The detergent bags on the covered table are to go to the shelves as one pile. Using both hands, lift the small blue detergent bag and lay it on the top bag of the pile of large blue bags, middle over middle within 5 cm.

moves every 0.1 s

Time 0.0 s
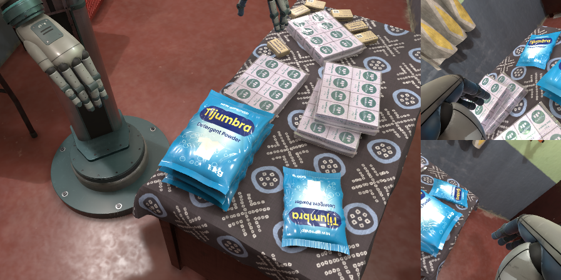C554 R437622372500600501580501440093t515490622i521603619m504605623r487605619l472601598e345528404 L528639450500600500420500560093t515510622i521397619m504395623r487394619l472398598e456526458

hold
Rt507504501i500503499m500501500
Rt534523501i501509496m500510498r500504498
Rt556553489i503523487m500522492r498514493l497504497
Rt552578469i505530479m500531485r497523486l494509493
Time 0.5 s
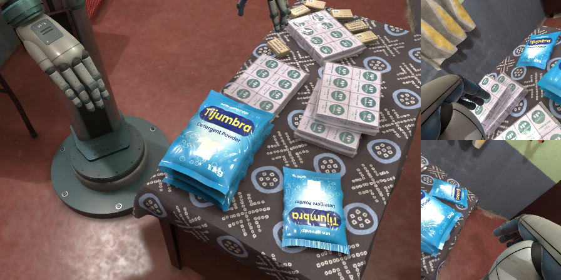C554 R437622372500600501580501439089t548511623i522614615m504615621r487610617l471602598e345528404 L528639450500600500420500560093t515510622i521397619m504395623r487394619l472398598e456526458

Rt516587455i504526478m501530482r496529478l491515487
Rt489565461m501520485r497520483l492515485
Rt478536479i501503497l495506493
Rt486512495i501497503m500503497r499505494l498502498
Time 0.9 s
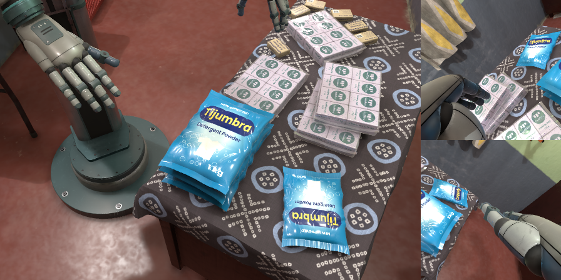C554 R437622372500600501580501439032t568595578i526639594m505644603r483637597l462618584e345528404 L528639450500600500420500560093t515510622i521397619m504395623r487394619l472398598e456526458

Rt494498506i501490510m500483513r500493506l499498502
Rt491490513i502487511m500428521r502451523l502478515
Rt484483516i502478516m500396492r506404506l511438515
Rt475482512i502482512m501408462r508403472l518420490
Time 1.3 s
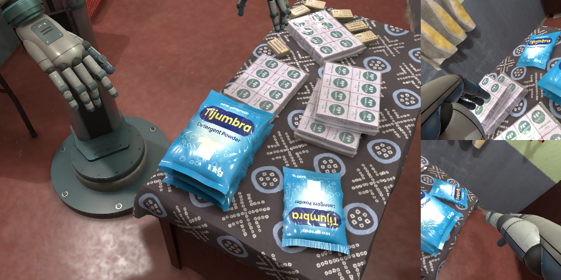C554 R437622372500600501580501440000t551592589i528624608m505579623r490591618l465594600e345528404 L528639450500600500420500560093t515510622i521397619m504395623r487394619l472398598e456526458

Rt481487507m500451456r501436455l516435469
Rt491493502i500494503r501477463l512470468
Rt498498500m500497491r502495487l506493484
Rt500498501m500498493r501499497 Lt500499500i500501500m500501500r500501500l500501500
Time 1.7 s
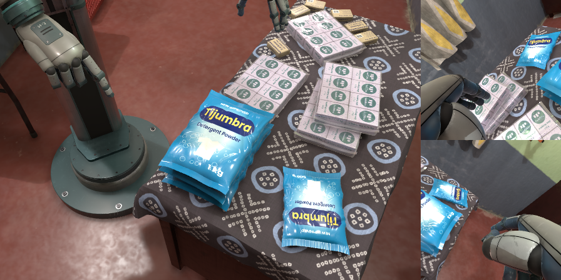C554 R437622372500600501580501439000t533580595i529611615m505530579r491527572l480530570e345528404 L528639450500600500420500560093t515510622i521397619m504395623r487394619l472398598e456526458

R503500498500500499500t500498501r500499497l501499497 L501498495t500488500i500511503m500512500r500512500l500508504
R508501494501501498500t500498500 L503494487
R513501490502501497500l501500497 L506491478t500489500i500508502m500512500r500511500
R517501487503502496500r500500498l502500497 L508489470i500505501m500505500r500503500l500505502
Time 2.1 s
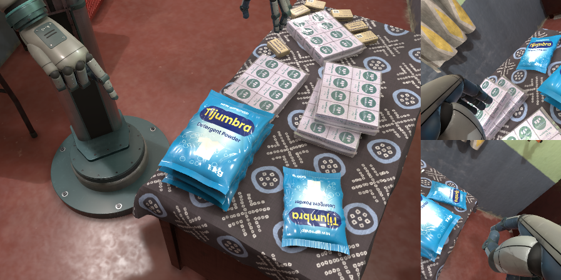C554 R441622370502600502579499439000t533578595i529610616m505529574r492526569l480529568e347529401 L529637445500600500420500560077t515498622i521407622m504407623r488406620l472406602e455526457

R520502484503502495500 L510487464t500499500i500504501m500499500r500503500
R524502482503502493500l501500497 L512485458t500494500i500506501m500501500
R527502480504503493500l501500498 L513484453t500500499i500501500m500500499l500499500
R527502480504503493500e512519482 L513486452499500499500t500496500i500503500m500503500l501500500
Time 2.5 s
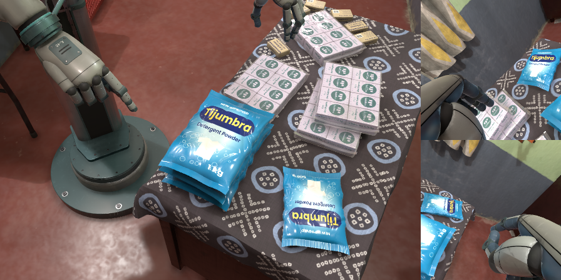C554 R451623363511599507577497436000t533578595i529610616m505529574r492526568l481529565e353535395 L535631427501600500420500560069t515494622i521412623m504409623r488409620l472409603e452528453

R526502479503503493500e511520483 L513487452t500501500i500498500m500501500l501501501
R526502479503503493500 L513488452l500501500
R527502480504502492500 L513489452
R527502480504503492500 L513491451499499500500
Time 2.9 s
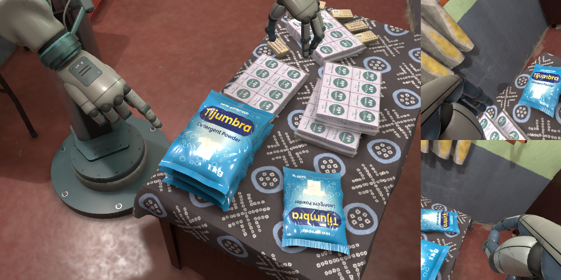C554 R463624354521597513573493433000t533578595i529610616m505529574r492526568l481529564e358545387 L541625406501600500420501560070t515495622i521410623m504410623r488409620l472409604e449537440

R526503480503503493500 L513492452
R527503481503503493500 L514493452
R527503480503503493500 L514494451499500499500
R527503480503503493500 L514495452e514528486
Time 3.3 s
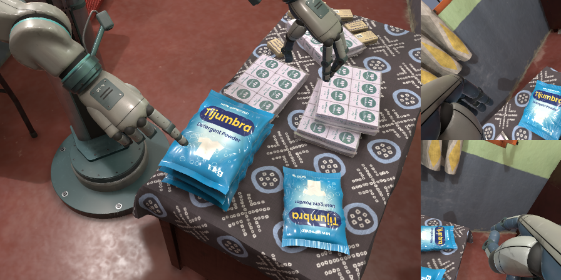C554 R475625346531594517569490429000t533578595i529610616m505529574r492526568l481529564e365556383 L547622385502600499420502560070t515495622i521410623m504410623r488409620l472409604e451550431

R526504481504503492500 L514495452e519529489
R525505482503502493500 L514496455e522531492
R522505484502502494500 L512498460e523531496
R518505486502502495500 L511499466499499499500e524528500
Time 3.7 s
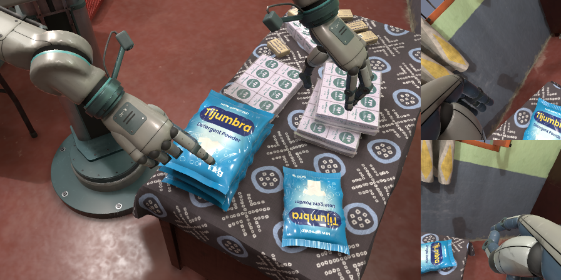C554 R487627338540589521566487426000t533578595i529610616m505529574r492526568l481529564e373570381 L553620365502600499420502560070t515495622i521410623m504410623r488409620l472409604e461564427

R514504490502502496500 L508499475
R510504493501502497500 L506498481498500499500
R506502496501501497500 L504499489
R502501498 L502500496
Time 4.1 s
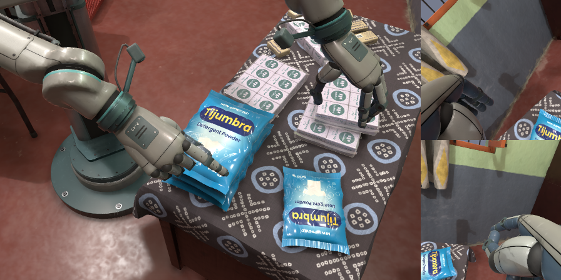C554 R491629335545587522564487424000t533578595i529610616m505529574r492526568l481529564e378577382 L556620356503600498420503559070t515495622i521410623m504410623r488409620l472409604e469572428

L500499499
hold
hold
R500501500 L501501500
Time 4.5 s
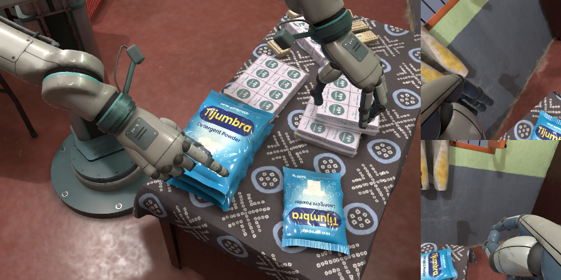C554 R491629335545586522564486424000t533578595i529610616m505529574r492526568l481529564e378577381 L555620356503600498420504559070t515495622i521410623m504410623r488409620l472409604e469572428

R500504500e500505500 L500505500e501505500
R500509500e500510500 L500510500e500510500
R500514500e500514500 L500513500e500514500
R500518500e500517500 L500517500e500517500
